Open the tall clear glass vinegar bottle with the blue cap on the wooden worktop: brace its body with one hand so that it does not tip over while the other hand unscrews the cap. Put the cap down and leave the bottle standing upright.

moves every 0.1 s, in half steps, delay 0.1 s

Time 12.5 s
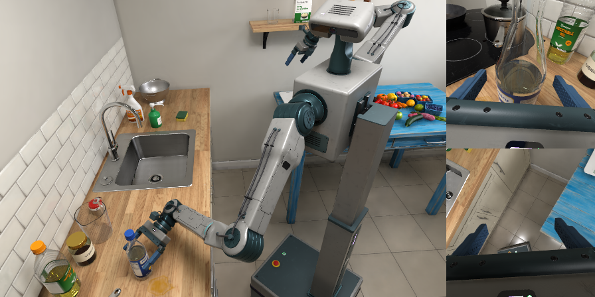C537 R591642623461587531579514560110e702583603 L413730395437535431426500567110e510680375

hold
hold
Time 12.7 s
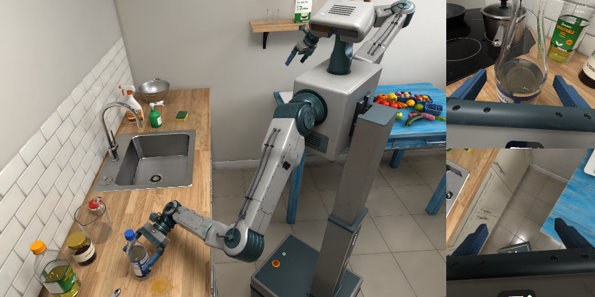C537 R591642623461587531579514560110e702583603 L413730394437535431426500567110e510680375

L501498499500500500460
L501498499500500500460
L501498499500500500460
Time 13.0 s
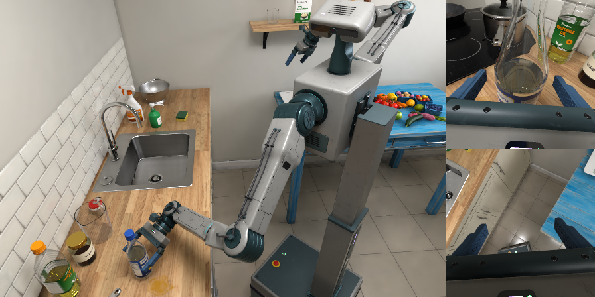C537 R591642623461587531579514560110e702583603 L413731394437535431426500567105e510680375

hold
L501496499500500500460
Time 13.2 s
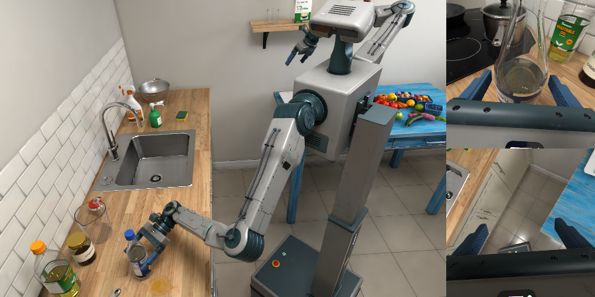C537 R591642623461587531579514560110e702583603 L413731394437535431426500567072e510680375

L503496500500500500460
L503496500500500500460
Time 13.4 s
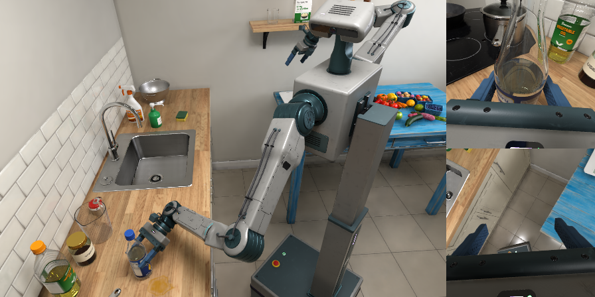C537 R591642623461587531579514560110e702583603 L413730394437535431426500567070e510680375

L503498500500500500460
L501498499500500500460
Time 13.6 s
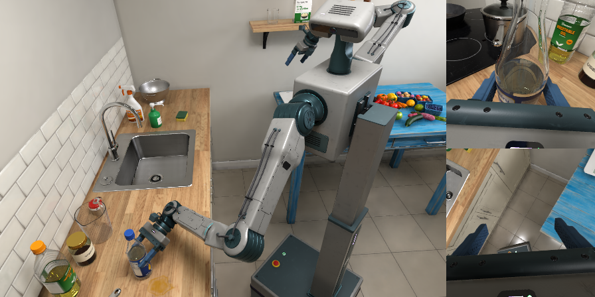C537 R591642623461587531579514560110e702583603 L413730394437535431426500567066e510680375

L501498499500500500490
L501498499500500500490
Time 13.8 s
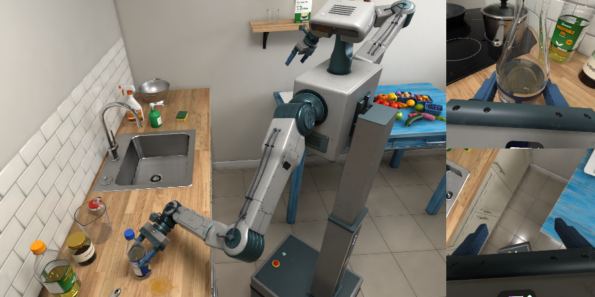C537 R591642623461587531579514560110e702583603 L413730394437535431426500567066e510680375

L500498500500500500490
hold
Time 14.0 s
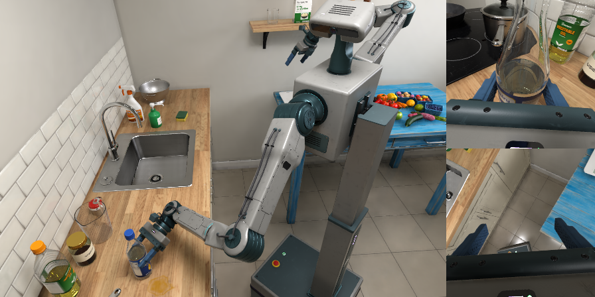C537 R591642623461587531579514560110e702583603 L413730394437535431426500567066e510680375

hold
hold
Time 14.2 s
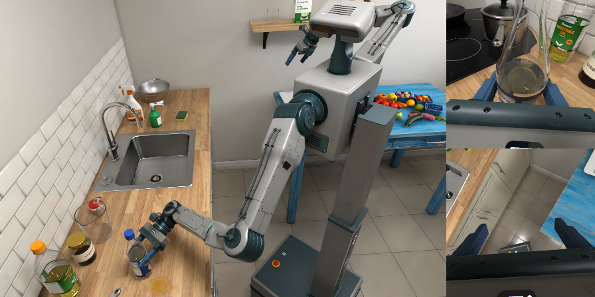C537 R591642623461587531579514560110e702583603 L413730394437535431426500567066e510680375

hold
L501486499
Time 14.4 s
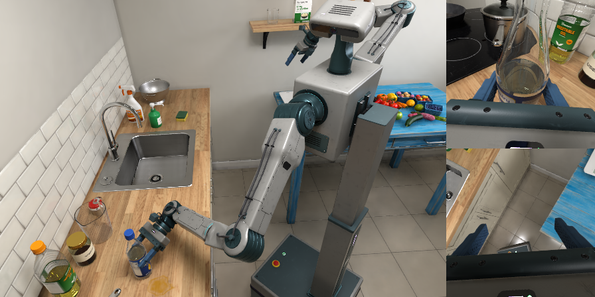C537 R591642623461587531579514560110e702583603 L413730394437535431426500567066e510680375

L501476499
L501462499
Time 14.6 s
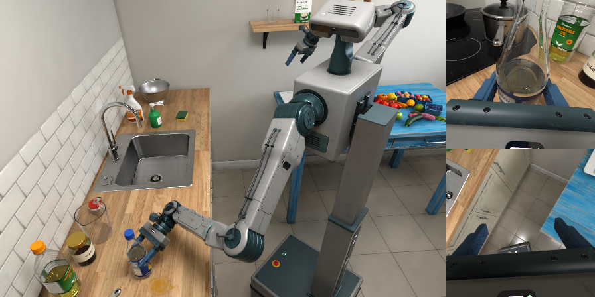C537 R591642623461587532579513560110e702583603 L413729394437535431426500567066e509679374

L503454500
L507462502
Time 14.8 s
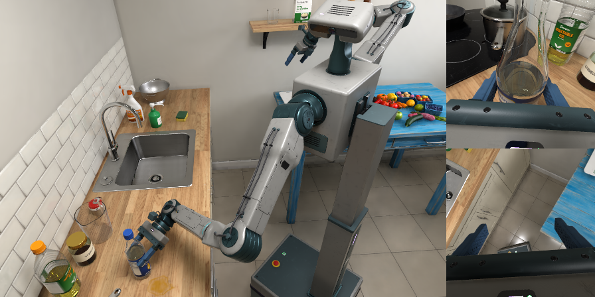C537 R591642623461587532579513560110e702583603 L413726394437535431426500567067e508675372

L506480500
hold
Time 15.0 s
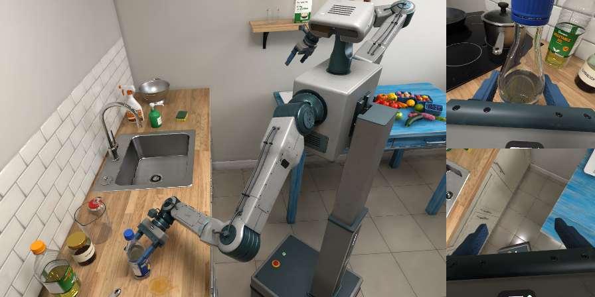C537 R591642623461587531579514560110e702583603 L413724395437535431426500567068e507673372

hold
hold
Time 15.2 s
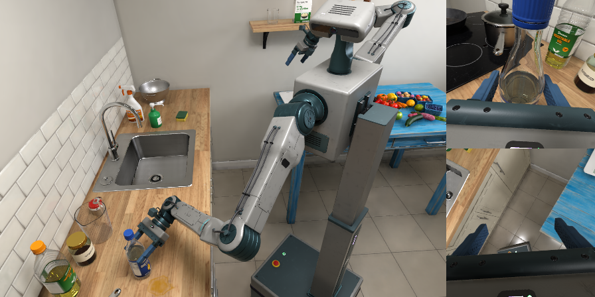C537 R591642623461587531579514560110e702583603 L413724395437535431426500567068e507673372

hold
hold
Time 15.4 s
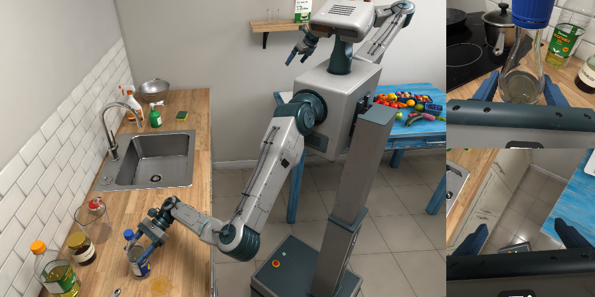C537 R591642623461587531579513560110e702583603 L413724394437535431426500567068e507673372

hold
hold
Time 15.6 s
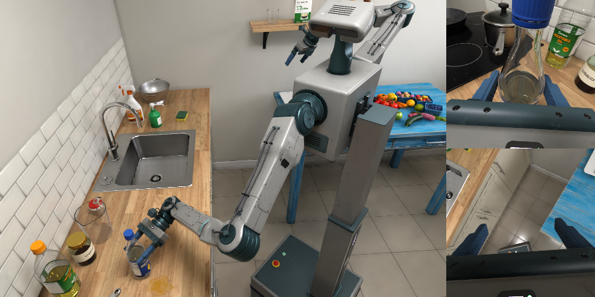C537 R591642623461587532579513560110e702583603 L413724394437535431426500567066e507673372

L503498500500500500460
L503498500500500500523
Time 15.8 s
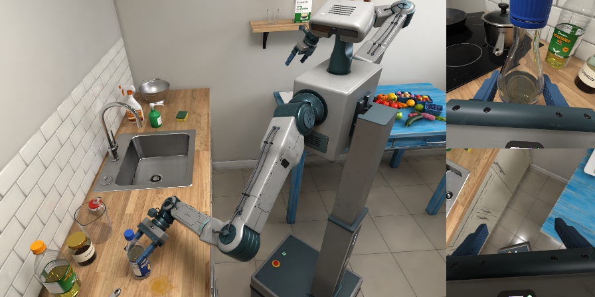C537 R591642623461587531579514560110e702583603 L413724394437534431426500567066e507673372

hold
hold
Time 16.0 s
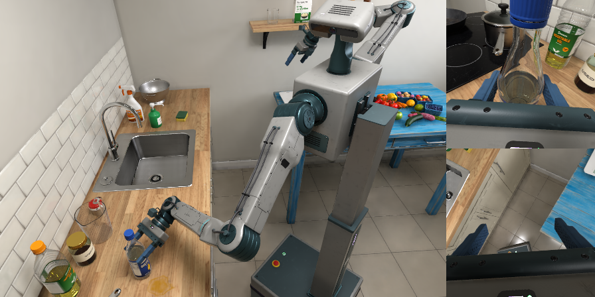C537 R591642623461587531579514560110e702583603 L413724395437534431426500567066e507674372

hold
hold
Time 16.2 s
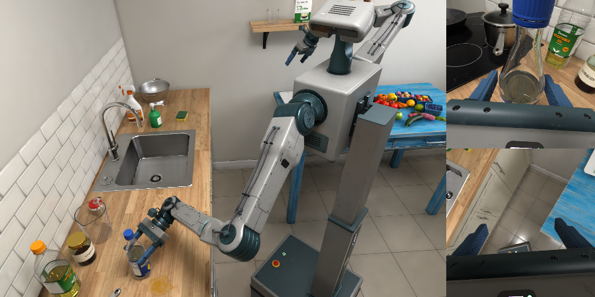C537 R591642623461587531579514560110e702583603 L413724395437534431426500567089e507674372

hold
L501502499
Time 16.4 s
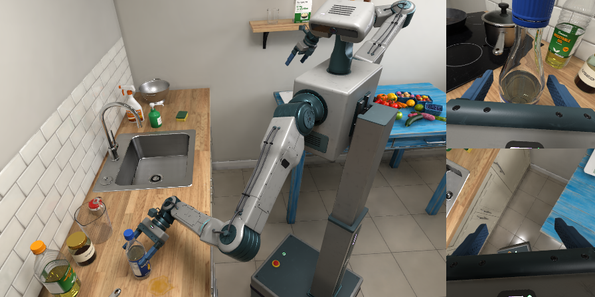C537 R591642623461587531579514560110e702583603 L413724395437535431426500567089e507674372

L501512499
L501524499
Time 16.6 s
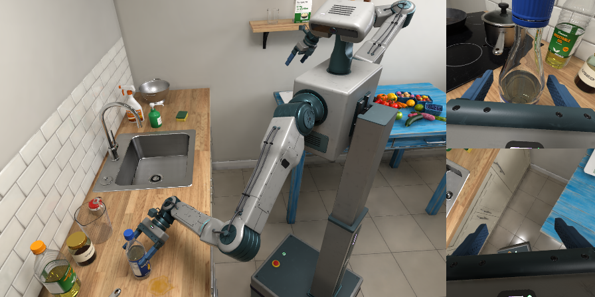C537 R591642623461587531579514560110e702583603 L413725394437535431426500567089e507674372

L501532499
L503532500
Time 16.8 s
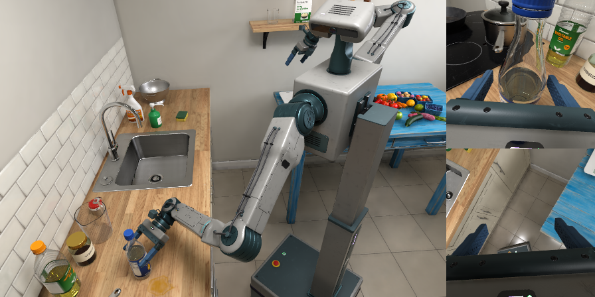C537 R591642623461587531579514560110e702583603 L413728394437535431426500567089e508677373

hold
hold
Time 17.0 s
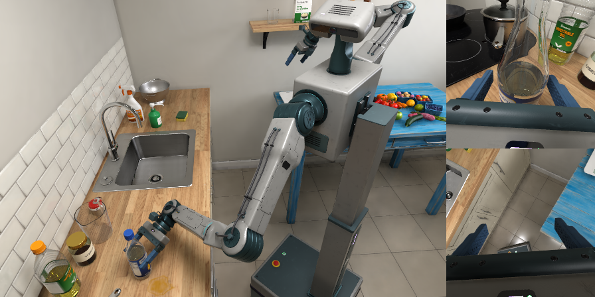C537 R591642623461587531579514560110e702583603 L413730394437534431426500567089e510680375

hold
hold
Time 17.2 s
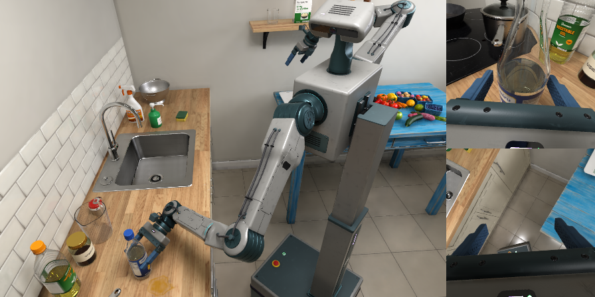C537 R591642623461587531579514560110e702583603 L413730395437534431426500567089e510680375

L501498499500500500460
L501498499500500500460
L501498499500500500460
hold
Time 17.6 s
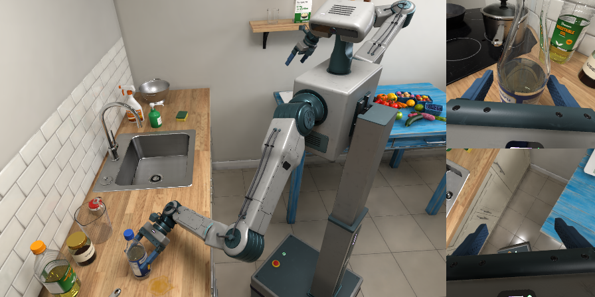C537 R591642623461587531579514560110e702583603 L413730395437534431426500567085e510680375

L501498499500500500460
L501498499500500500490
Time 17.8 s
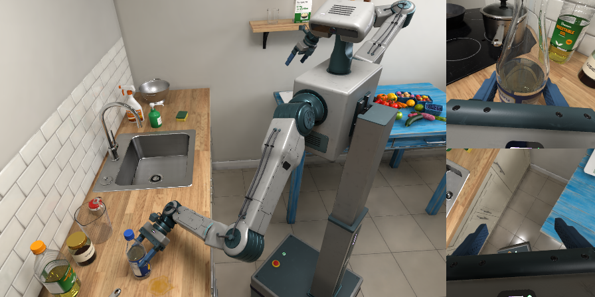C537 R591642623461587531579514560110e702583603 L413730395437534431426500567066e510680375

L503498497501500501490
L503498497501500501490
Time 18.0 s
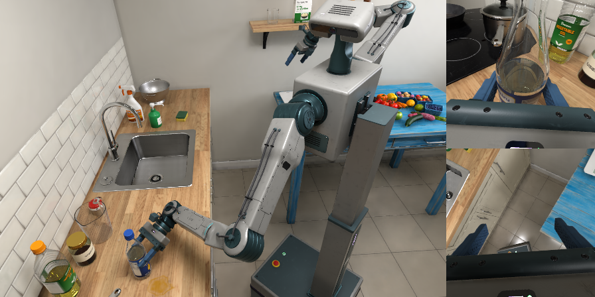C537 R591642623461587531579514560110e702583603 L413730395437534431426500567066e510680375

hold
hold
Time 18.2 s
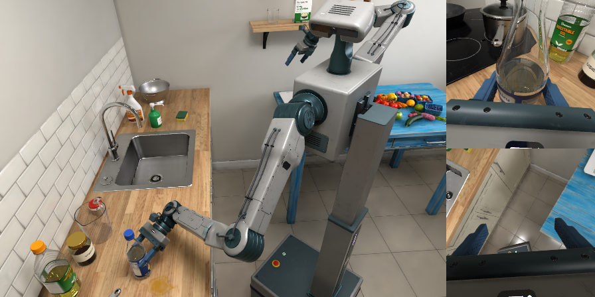C537 R591642623461587531579514560110e702583603 L413730394437534431426500567066e510680375

hold
hold
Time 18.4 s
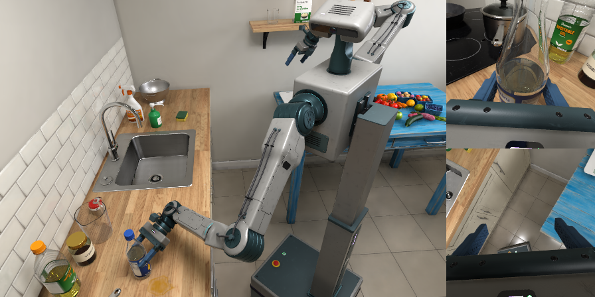C537 R591642623461587531579514560110e702583603 L413730394437534431426500567066e510680375

hold
hold
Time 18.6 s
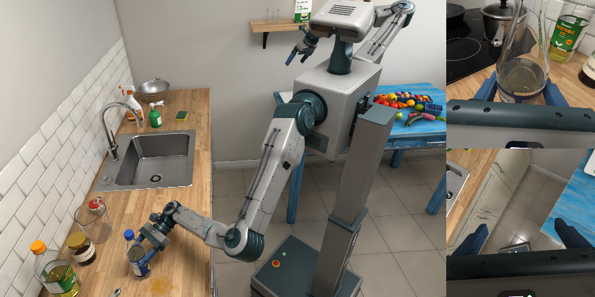C537 R591642623461587531579514560110e702583603 L413730395437534431426500567066e510680375

L501486499
L501474499
L501462499
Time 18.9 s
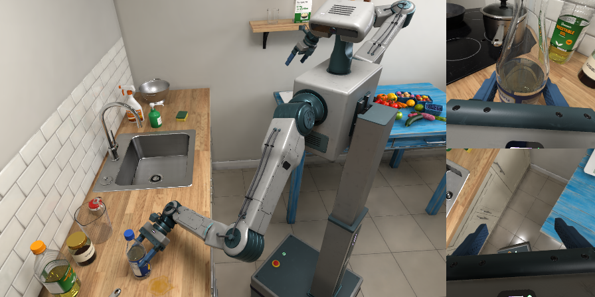C537 R591642623461587531579513560110e702583603 L413730394437535431426500567066e509679374

L501454501
L506462503
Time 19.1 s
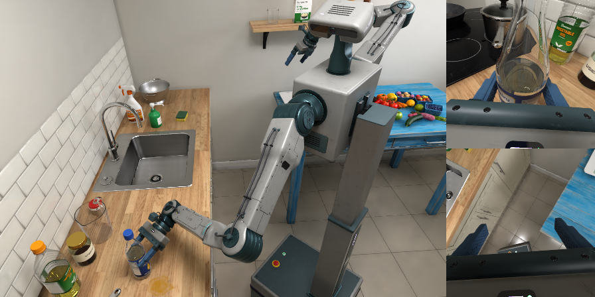C537 R591642623461587532579513560110e702583603 L413728394437535431426500567066e508675372

L506472503
hold
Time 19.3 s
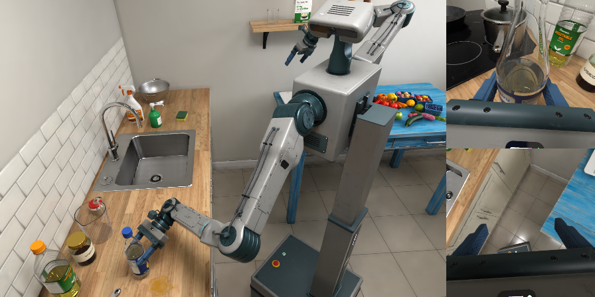C537 R591642623461587532579513560110e702583603 L413725394437535431426500567066e507673372

hold
hold
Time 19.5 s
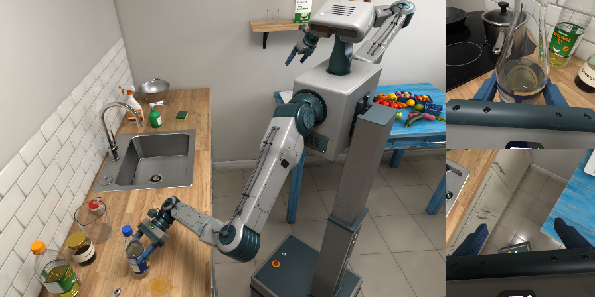C537 R591642623461587532579513560110e702583603 L413725394437535431426500567066e507673372

hold
L505492509499502501500
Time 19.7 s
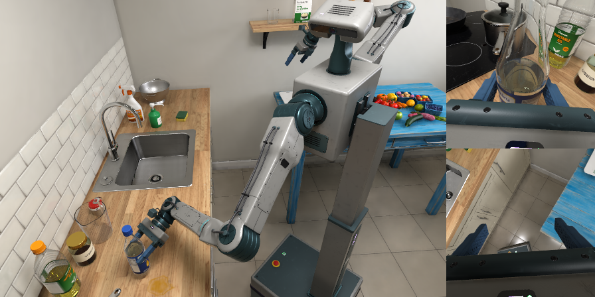C537 R591642623461587532579513560110e702583603 L413725394437535431426500567066e507673372

L508492520499506501500
R504502502497500503500 L511492542499512501500
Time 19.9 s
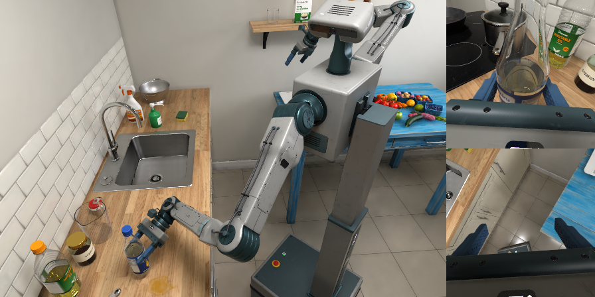C537 R591642623461587532579513560110e702583603 L413725395436535431426500568066e507674372

R500506503495502507500 L514492563499518501500
R488514505487504515500 L519492591500526500500
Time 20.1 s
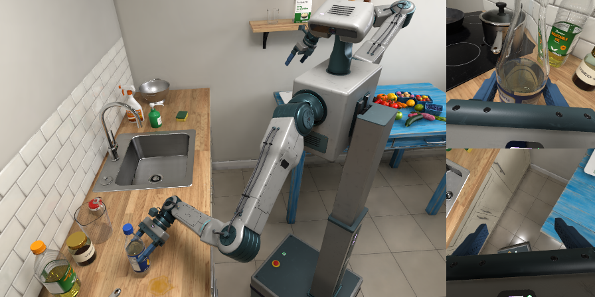C537 R591642623461587531579514560110e703585603 L413725398434534433429500570066e508676373

R478524509481506523500 L521492611500534500500
R470532511473508527500 L522490618500536500500
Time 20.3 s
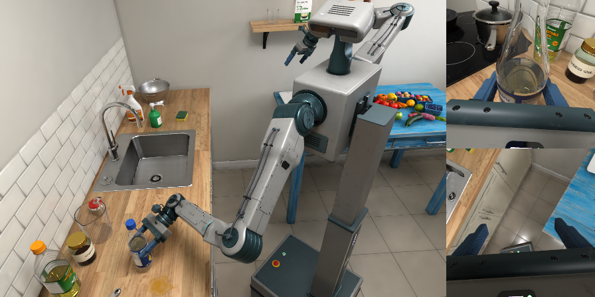C537 R589643623458586529579519558110e704592606 L414725405430535438434500575066e511680374

R465534513470512530500 L523490614500534503500
R461534514469514531500e486682540 L521490608500532503500
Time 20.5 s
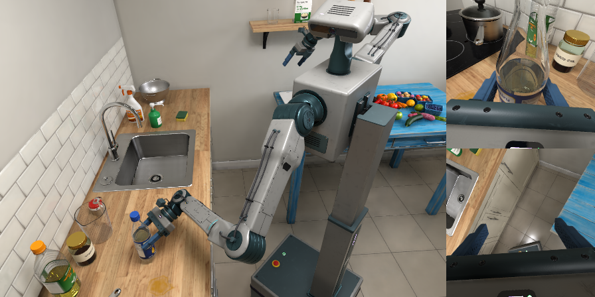C537 R586647625450584522578532553110e704604610 L416724417422535447444500583066e514685377

R451536509466520534500e470728541 L520494604500532503500
R440542509459526538500 L520494604500534500500
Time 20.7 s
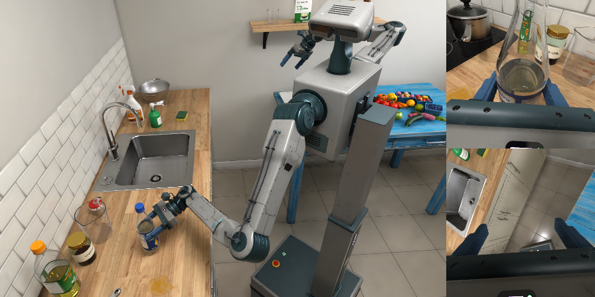C537 R583649626446582518577541548110e702621613 L417724423419534452449500586066e517690380

R430546510452532539500 L522494607500534500500
R420548514446540539500 L522494613500534500500
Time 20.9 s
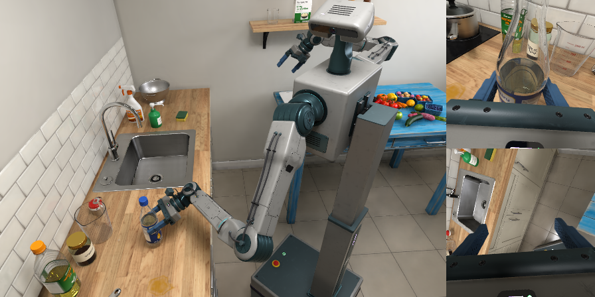C537 R578653626438577513576554537110e698639615 L419724432415534460458500591066e520695383

R413546515443546536500 L523494617500536500500
R406544519439554534500 L526494626501538501500
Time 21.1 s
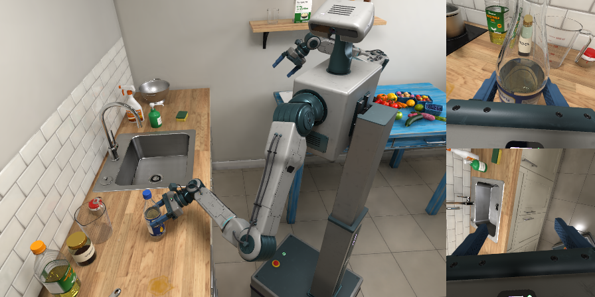C537 R571657628431572509572566519110e689658615 L420724441412535468466500594066e524700387

R396542522433564534500 L530492639501544501500
R389540524428574534500 L532494650501546501500
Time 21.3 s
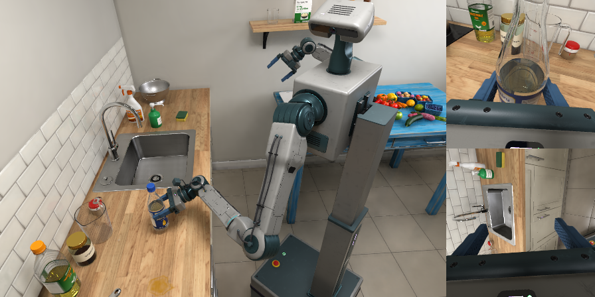C537 R561661630425565508565576490110e677675613 L423724454408535481479500598066e528705392

R387536528425584531500 L534494659500550500500
R390530531422588528500 L536492663501550501500
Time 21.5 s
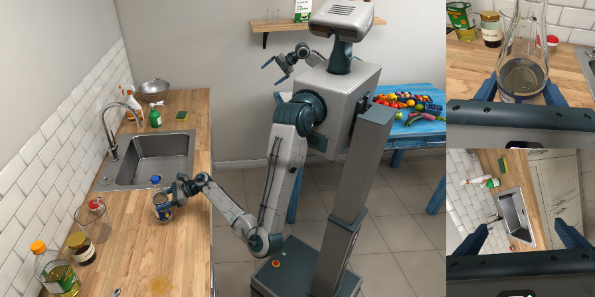C537 R552665632421560512552576461110e662689608 L425724466406535493492500600066e532710399

R394526532423592525500 L537492664501550501500
R402524533424594524500 L537492664501550501500
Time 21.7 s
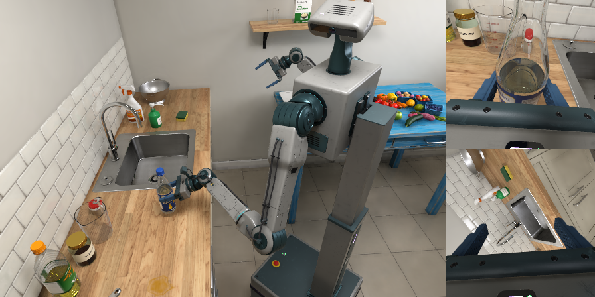C537 R545667635421558517539570440110e646699602 L427724476406535503503500600066e537715407

R411522530424596521500 L538492663501552501500
R418520526424596521500 L538492663501552501500
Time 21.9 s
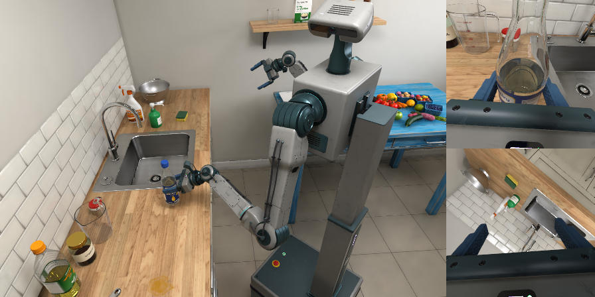C537 R535670638423558527510552415110e630705596 L430724493408535518520500598066e540719415

R427520521426594520500 L541492663501552501500
R431520517427594518500 L543492662501550501500
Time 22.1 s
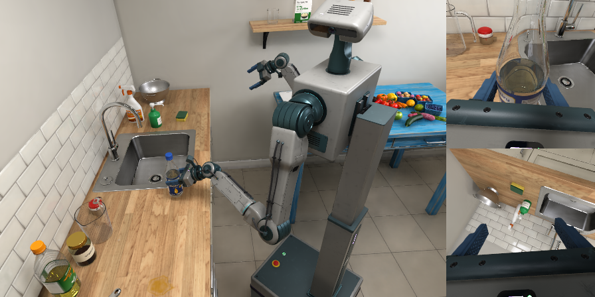C537 R529671640426560532490538408110e616707589 L432724503410535528530500595066e543722423

R436520510430592515500 L544490663501550501500
R436522504431592514500 L544490663501550501500
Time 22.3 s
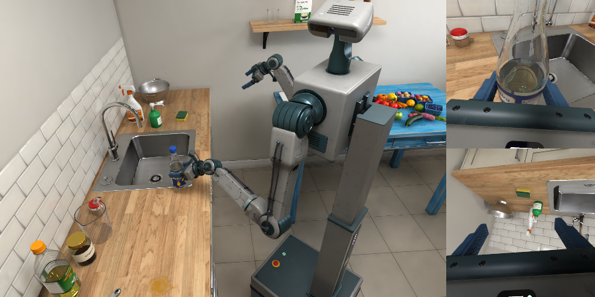C537 R523673641432563537465517408110e604707584 L435725516415535540543501590066e545723432

R438522497434592514500 L544490663503552500500
R435520492434594514500 L546490662501552499500
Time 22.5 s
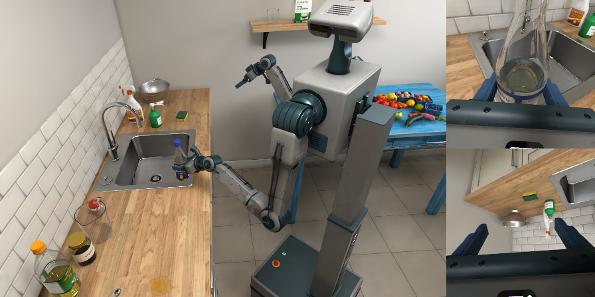C537 R517676642442570541437494422110e593705579 L439724532423535554558501582066e546724441

R434520484436594513500 L544490660501552499500
R430518477439594513460 L547488661501552501500
